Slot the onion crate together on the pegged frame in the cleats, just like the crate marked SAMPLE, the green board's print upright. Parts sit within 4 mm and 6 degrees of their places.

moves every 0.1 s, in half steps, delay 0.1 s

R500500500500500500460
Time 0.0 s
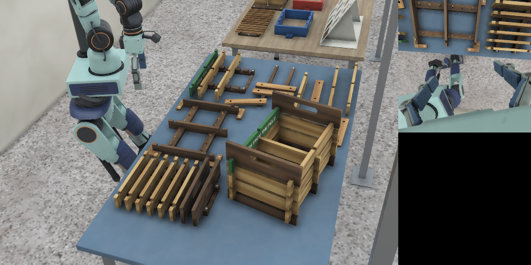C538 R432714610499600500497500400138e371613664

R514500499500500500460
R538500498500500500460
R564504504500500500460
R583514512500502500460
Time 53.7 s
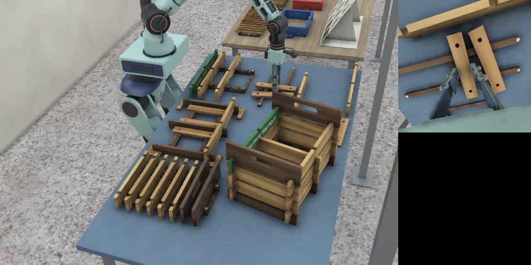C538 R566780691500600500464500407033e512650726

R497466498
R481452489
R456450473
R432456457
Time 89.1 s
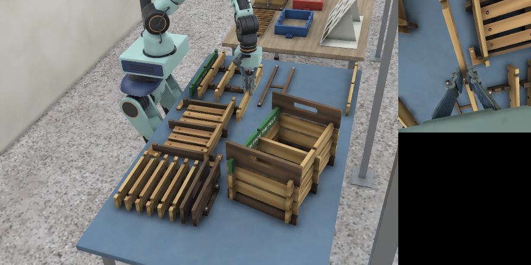C538 R530756644501600500407501536011e505639714

R395492475e468470471
R395496475501500503500e471476465
R393500474e473480462
R393506474e474482456
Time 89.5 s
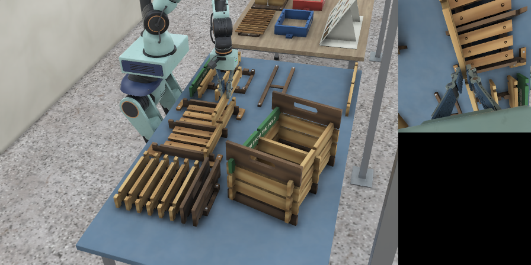C538 R507754638501600500407501536011e497631708

R393510474e477486451
R396512473e479490447
R397514474e480494443
R395518475e478498437
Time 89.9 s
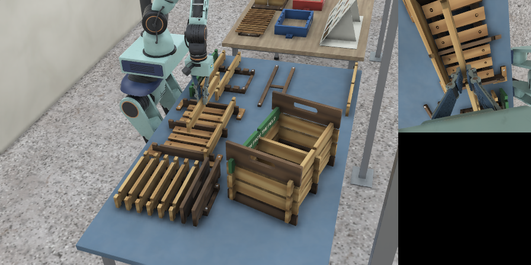C538 R483756632501600500407501536011e491627697

R393520474e477502432
R405526476
R427536482
R454532488
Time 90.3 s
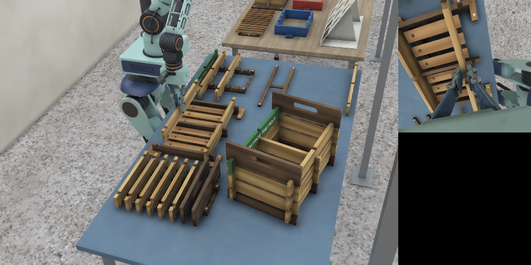C538 R460761626501600500407501536011e486628681

R480516495
R496502500
hold
hold
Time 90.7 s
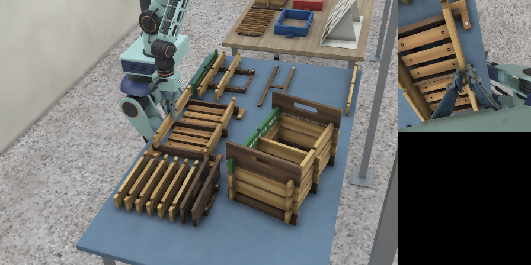C538 R454765624501600500407501536011e484629675

R498502499
R497504498498500499500
R498510499
R500516500
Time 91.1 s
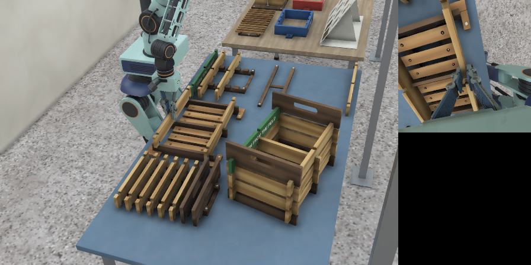C538 R454766624501600499407501536011e484629674

R500520500
R500518500
R500516500
R500516500
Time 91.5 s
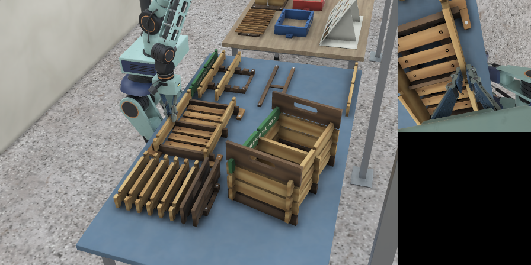C538 R454770624501600499407501536011e484631671

R500510500
hold
hold
R500504500500500500515
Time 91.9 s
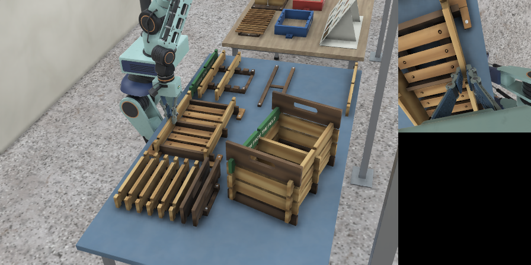C538 R454772624501600499407501536011e484632669

hold
hold
R500500500
hold
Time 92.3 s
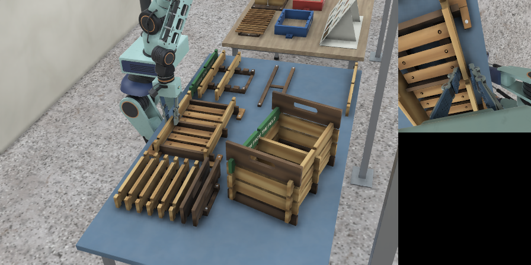C538 R454772624501600499407501536026e484632669

hold
R500488500
R500468500
R495452488
R485448466
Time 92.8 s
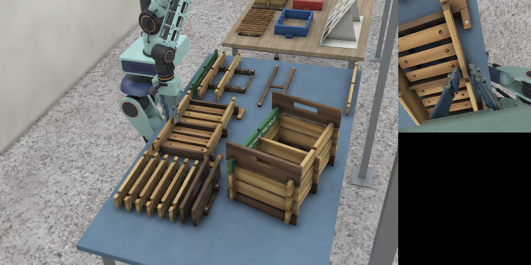C538 R454769624501600499407501536026e484630672

R473460441e502508485
R465480420e504528452
R461494411e499538433
R458498407
